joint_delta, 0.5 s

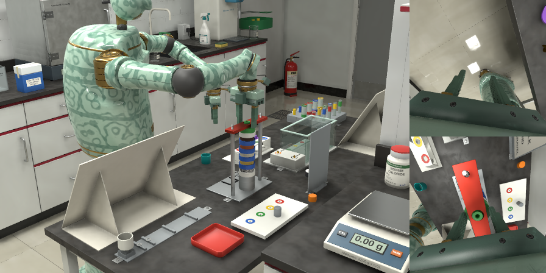R joints 97 40 -90 96 127 -111 43, 505 -197 257, -1 -1 -100, 76 -65 0, 50. L joints 76 74 -99 106 96 -75 66, 393 404 73, 1 0 -100, 15 -99 0, 55. Torso joints 340. Base. Camera 399 -1765 794, -2 94 -35, 100 2 -3

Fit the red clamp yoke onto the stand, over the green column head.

R532504496507531484526497 L500501500501500500500500 B500500500
